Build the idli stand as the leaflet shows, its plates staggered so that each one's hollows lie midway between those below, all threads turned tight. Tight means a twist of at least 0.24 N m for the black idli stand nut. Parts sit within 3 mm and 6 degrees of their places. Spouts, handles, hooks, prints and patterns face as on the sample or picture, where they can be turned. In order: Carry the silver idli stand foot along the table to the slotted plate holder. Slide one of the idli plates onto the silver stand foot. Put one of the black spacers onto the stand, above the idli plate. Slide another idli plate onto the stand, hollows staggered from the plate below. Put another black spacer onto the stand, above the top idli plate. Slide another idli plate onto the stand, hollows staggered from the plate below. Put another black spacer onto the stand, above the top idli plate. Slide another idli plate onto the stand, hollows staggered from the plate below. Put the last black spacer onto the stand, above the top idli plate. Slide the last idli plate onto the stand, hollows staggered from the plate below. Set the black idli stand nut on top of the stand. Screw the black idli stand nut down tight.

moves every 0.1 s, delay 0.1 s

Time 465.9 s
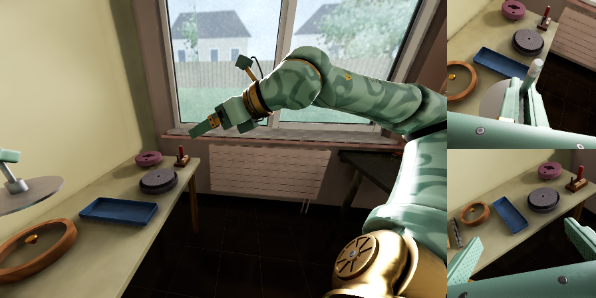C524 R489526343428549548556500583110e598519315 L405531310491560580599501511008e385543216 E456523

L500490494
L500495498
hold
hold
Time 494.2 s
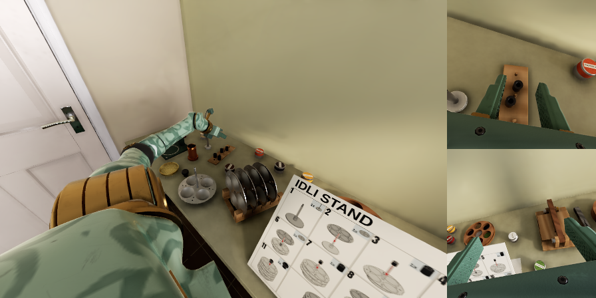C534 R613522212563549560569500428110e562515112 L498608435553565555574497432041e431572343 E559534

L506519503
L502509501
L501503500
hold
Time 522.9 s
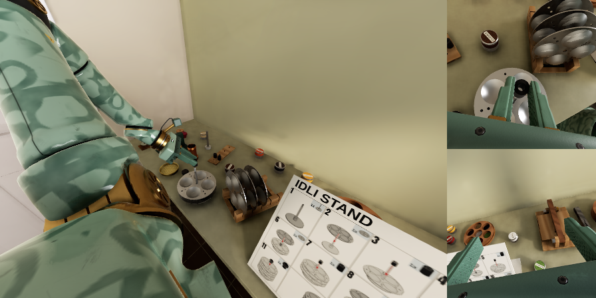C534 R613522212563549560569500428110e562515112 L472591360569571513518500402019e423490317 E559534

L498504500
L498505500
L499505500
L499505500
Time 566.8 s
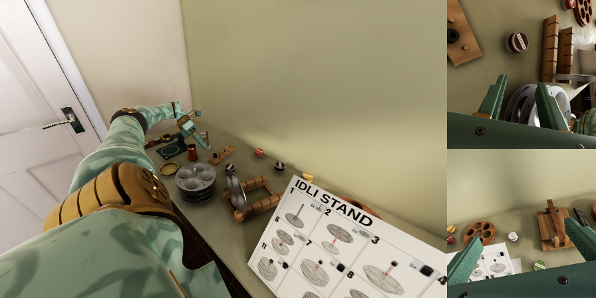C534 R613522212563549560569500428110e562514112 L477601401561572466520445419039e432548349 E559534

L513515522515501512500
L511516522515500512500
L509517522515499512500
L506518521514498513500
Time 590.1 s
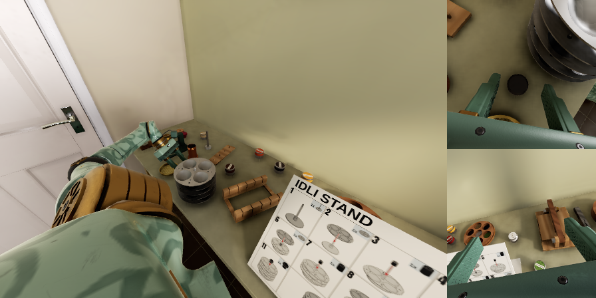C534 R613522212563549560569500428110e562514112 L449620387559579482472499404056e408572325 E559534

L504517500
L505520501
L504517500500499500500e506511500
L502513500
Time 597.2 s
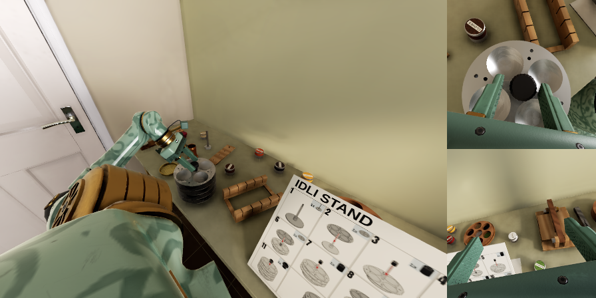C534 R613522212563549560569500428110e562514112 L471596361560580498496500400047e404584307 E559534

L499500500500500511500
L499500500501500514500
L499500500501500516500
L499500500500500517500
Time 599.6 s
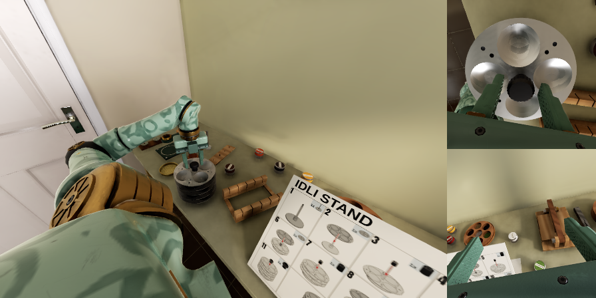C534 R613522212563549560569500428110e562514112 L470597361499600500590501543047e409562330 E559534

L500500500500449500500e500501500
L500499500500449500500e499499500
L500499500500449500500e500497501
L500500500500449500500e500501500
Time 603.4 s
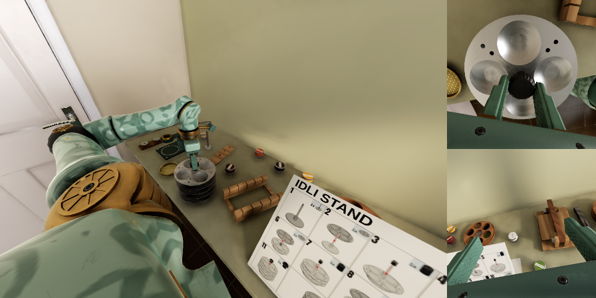C534 R613522212563549560569500428110e562514112 L470597361500600499522499402033e406550330 E559534

L501505500501553500500
L501504500501553500500
L501505500501552500500
L501504500501552500500
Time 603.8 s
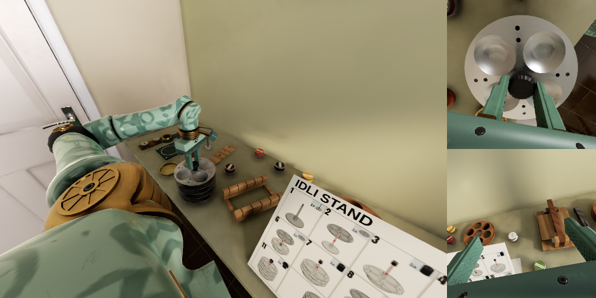C534 R613522212563549560569500428110e562514112 L469597361499600499445499417033e406550330 E559534

L501504499501553500500
L501504499501553500500
L500505499500544500500
L500504499500524500500
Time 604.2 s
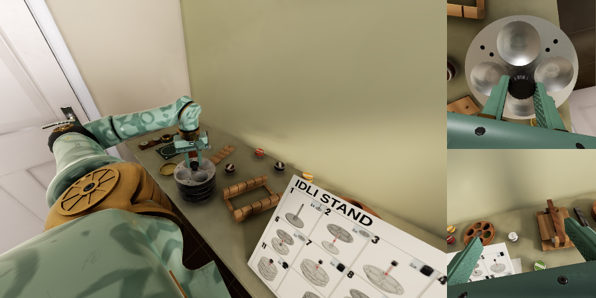C534 R613522212563549560569500428110e562514112 L470597361499600500402499481033e406550330 E559534

hold
hold
hold
L500499499500500500514
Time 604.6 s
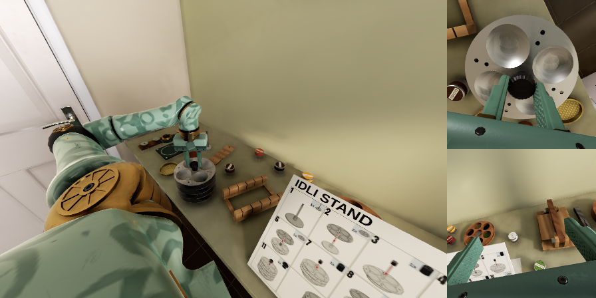C534 R613522212563549560569500428110e562514112 L470597362499600500400499502033e406550330 E559534

L499499499500497500500
Re500500500 L499499499500478499500e502518499
L500499499500459499500e504524500
L500500500500451499500
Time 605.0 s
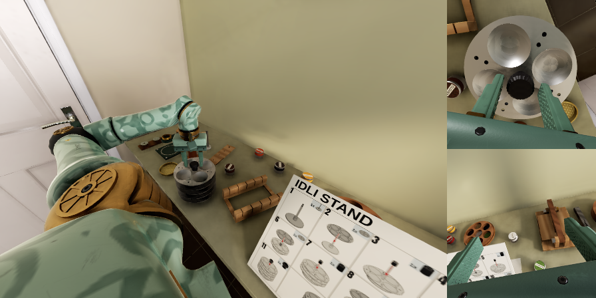C534 R613522212563549560569500428110e562514112 L469597361499600500401499488047e406554329 E559534

L499500500500449500500
L500500500500449500500
L500500500500449500500
L500500500500449500500
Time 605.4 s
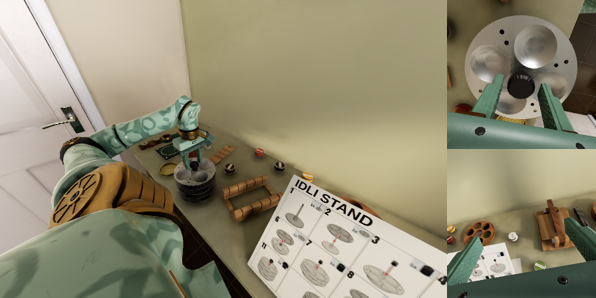C534 R613522212563549560569500428110e562514112 L470597361499600500437500422047e408559330 E559534

L500499500500449499500
L500499499501449499500e500502499
L499500499500449500500e499496500
L499500500500449500500e499497500
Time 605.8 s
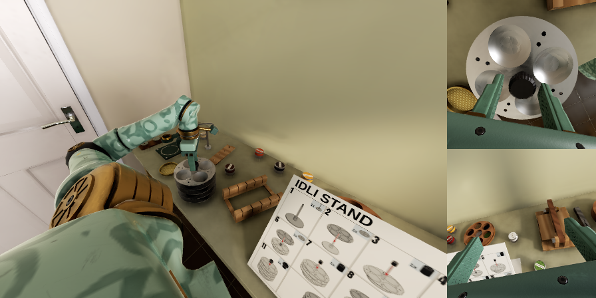C534 R613522212563549560569500428110e562514111 L470597361500600500501500400047e408562329 E559534

L500500500500449500500
L500500500500449500500e500502500
L500500500500449500500e499499500
L500500500501449500500e500500500
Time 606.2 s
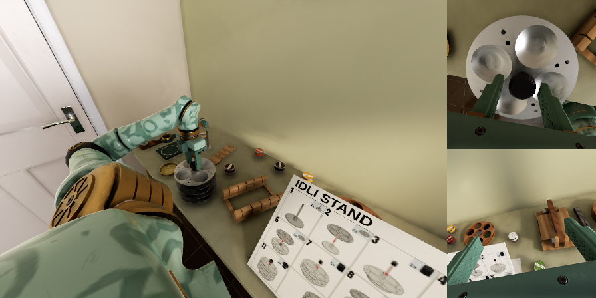C534 R613522212563549560569500428110e562514112 L469597361499600500578500437047e408562330 E559534

L500499500501449500500e500500500
L500499500500449499500e500499500
L500500500500449499500e500499500
L500500500500449500500e500501500
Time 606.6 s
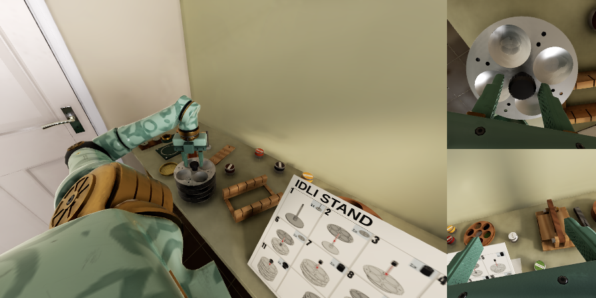C534 R613522212563549560569500428110e562514112 L470597361500600500599500510047e408562330 E559534

L500500499500449500500e500500500
L500500500500449500500e501500501
L499500500500449500500e501499501
L500500500500449499500e499500499
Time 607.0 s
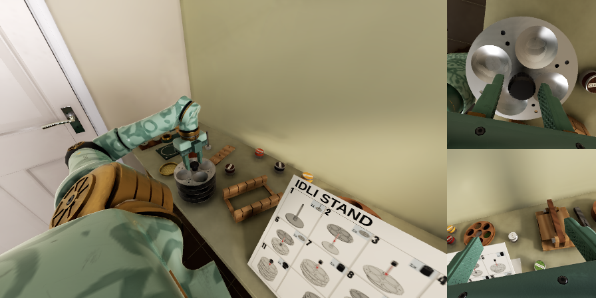C534 R613522212563549560569500428110e562514112 L470597361499600500563501578047e409562330 E559534

L500499500500449499500e499500499
L499499499500449500500e500500500
L500500499500449500500e501499501
L500500500500449500500
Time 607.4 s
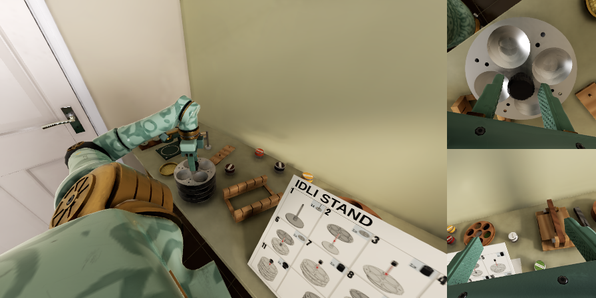C534 R613522212563549560569500428110e562514112 L470597361499600500490500599047e408562330 E559534

L500500500500452500500e501504500
L500500500500465499500
L499500500500481500460e500500500
L500500500500492500460
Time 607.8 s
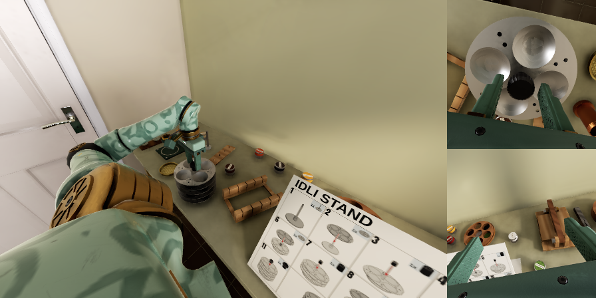C534 R613522212563549560569500428110e562514112 L470597361500600500430500571047e409564330 E559534

L500499500500497500460
hold
L500500500500500500462
hold
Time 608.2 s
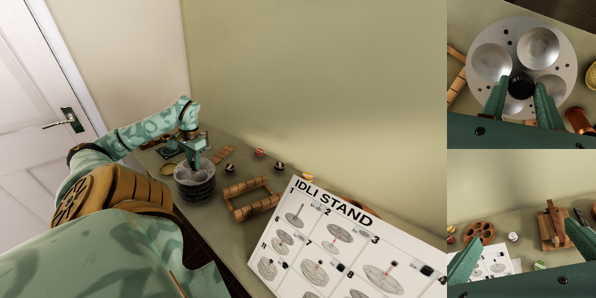C534 R613522212563549560569500428110e562514112 L469597361499600500424500565034e409563330 E559534

hold
hold
hold
L499501500500512500500
L499502500500533500500
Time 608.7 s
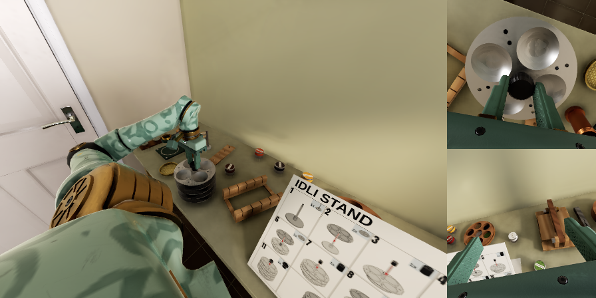C534 R613522212563549560569500428110e562514112 L470597361499600500426499567033e409563330 E559534

L499504500500548500500
L500504500500553500500
L500505500500553501500
L499505500500553501500
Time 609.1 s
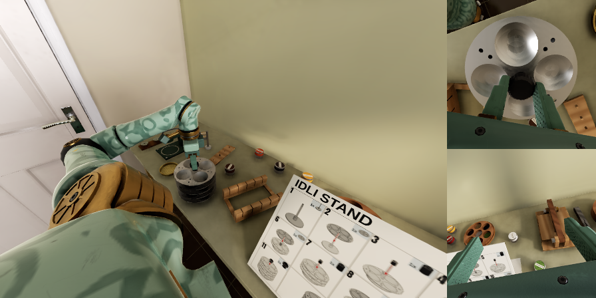C534 R613522212563549560569500428110e562514112 L470597361500600500487500599033e408560330 E559534

L499504500500553501500
L499504500500553501500
L499505500500553501500
L499505500500553501500
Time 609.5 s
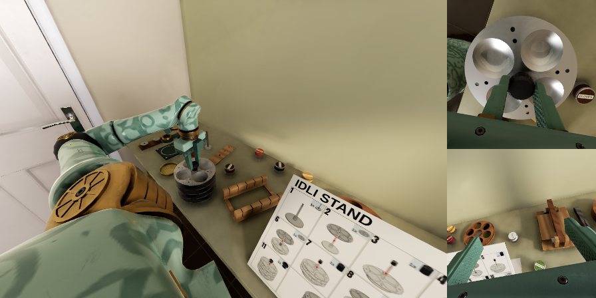C534 R613522212563549560569500428110e562514112 L470597361500600500562500578033e406555330 E559534

L499505500500553501500
L499505500500553501500
L499504500500553501500
L499505500500553501500
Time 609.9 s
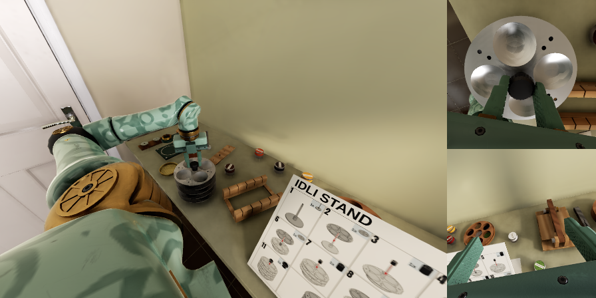C534 R613522212563549560569500428110e562514112 L470597361500600500600500510033e406551330 E559534

L499505500500554501500
L499505500500554501500
L499504500500553501500
L499504500501553502500
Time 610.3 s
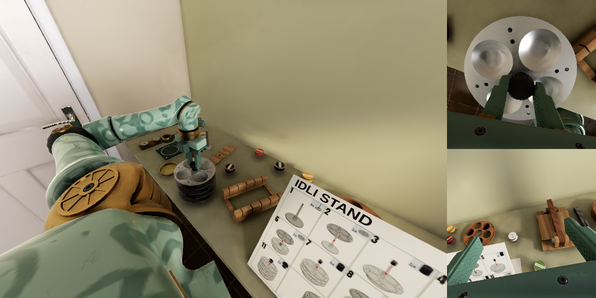C534 R613522212563549560569500428110e562514112 L470597361501600500576499435033e405551329 E559534

L499505500501553501500
L499505500500553501500
L499504500501553501500
L499504500501553501500
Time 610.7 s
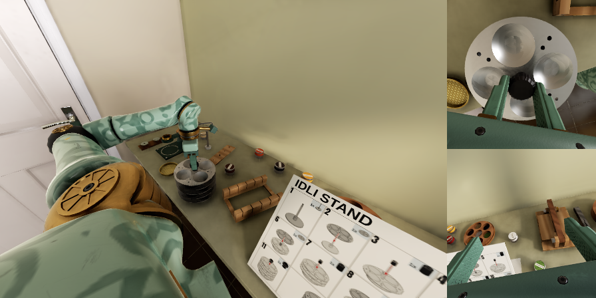C534 R613522212563549560569500428110e562514112 L470597361500600500516499401033e406551330 E559534

L499505500501553501500
L499504500501553501500
L499504500501553501500
L499505500501553500500
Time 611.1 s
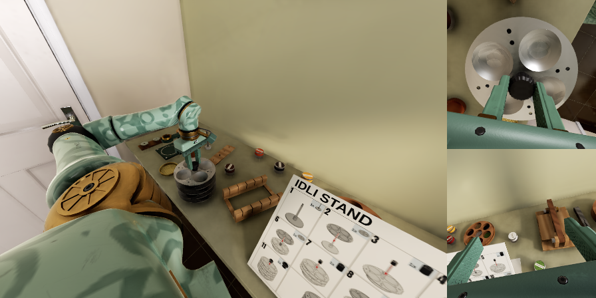C534 R613522212563549560569500428110e562514112 L470597361500600499432499427033e406550330 E559534

L499505500500553500500
L499505500500553500500
L499505500500541500500
L499504500500520500500
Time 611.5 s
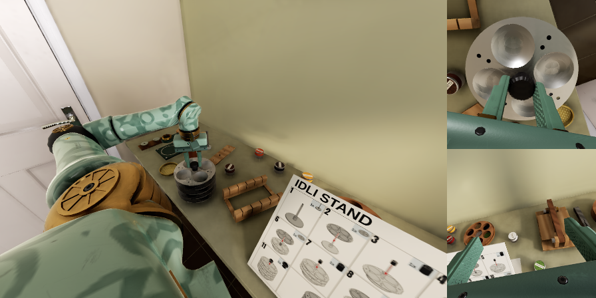C534 R613522212563549560569500428110e562514112 L470597361500600500400500495033e406550330 E559534

hold
hold
L499500500500500500515
L499500500500497500500e500505500
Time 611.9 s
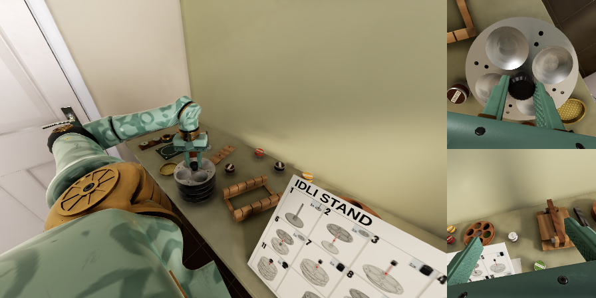C534 R613522212563549560569500428110e562514112 L470597361500600500400500505035e406550330 E559534

Re500500500 L499500500501479500500e503517500
L500499500501459500500e505522501
L500499500500450500500
L500500500500448499500
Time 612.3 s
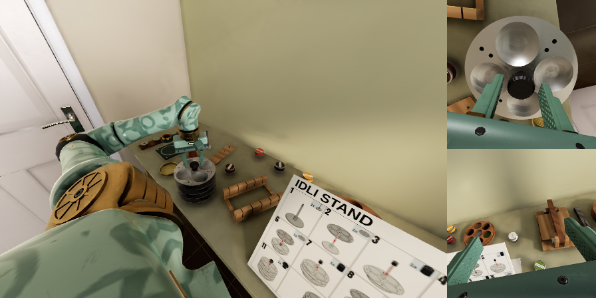C534 R613522212563549560569500428110e562514112 L470597361499600500404500473048e407556329 E559534

L500500500500449499500
L499500499500449500500
L499500499500449500500
L500500500500449499500e502505500
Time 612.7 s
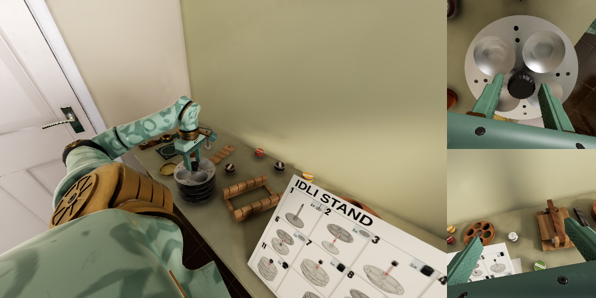C534 R613522212563549560569500428110e562514112 L469597361499600500460500408048e408561329 E559534

L500499500500449499500e500499500
L500500500500449500500
L500500500500449500500e501499501
L500500500500449500500
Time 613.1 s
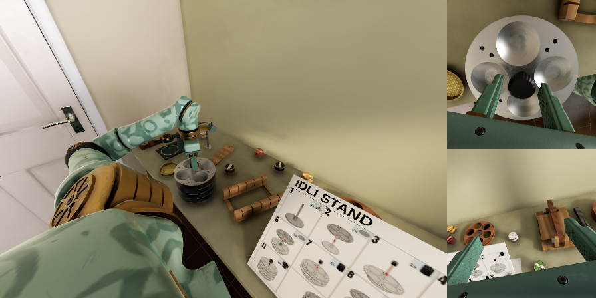C534 R613522212563549560569500428110e562514112 L470597361499600500537500407048e408562330 E559534

L500499500500449500500e500502500
L500500500501449500500e498499499
L500500499501448500500e498498499
L500499500500448499500e500500500
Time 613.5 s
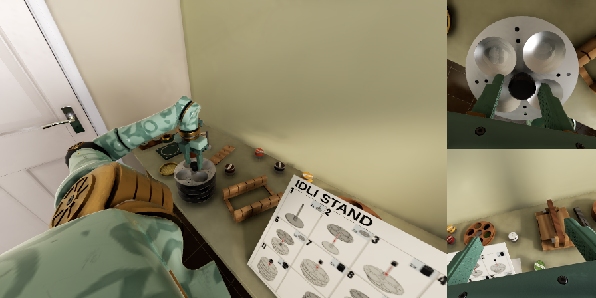C534 R613522212563549560569500428110e562514112 L470597361499600500592501460048e408562330 E559534

L500500500500449499500e500500500
L500500500500449500500e500501500
L499499500500449500500e500500500
L499500500500449500500e500500500
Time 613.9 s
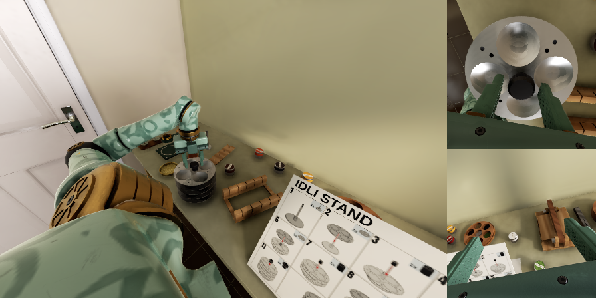C534 R613522212563549560569500428110e562514112 L470597361499600500593501537048e408563330 E559534

L500500500500449500500e501500501
L500500500500448499500e500499500
L500500500500448499500e499500499
L500500499500449500500e500500500
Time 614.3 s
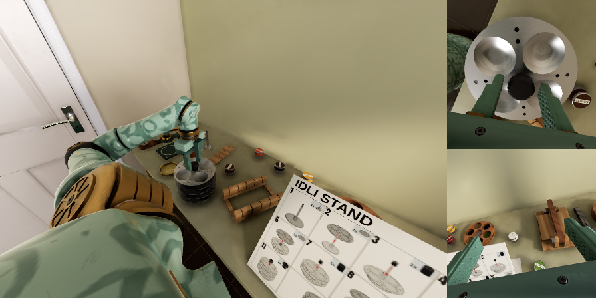C534 R613522212563549560569500428110e562514111 L469597361500600500539500592048e408562329 E559534

L500499499500449500500e501499501
L500499500500449500500e499499500
L500500500500449500500
L500500500500451500500e500502500
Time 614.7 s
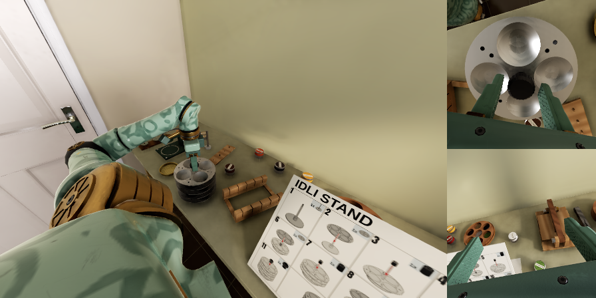C534 R613522212563549560569500428110e562514112 L470597361499600500462500593048e408562330 E559534

L500500500500465499500
L499500500500480500460
L499499499500491500460
L500499500500497500460
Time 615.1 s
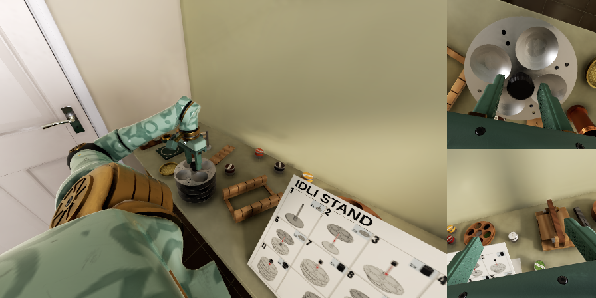C534 R613522212563549560569500428110e562514112 L470597361499600500425500566034e409563330 E559534

L500499500500500500490
L500499500500500499490
L500499500500500499490
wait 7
L500499500500512500500
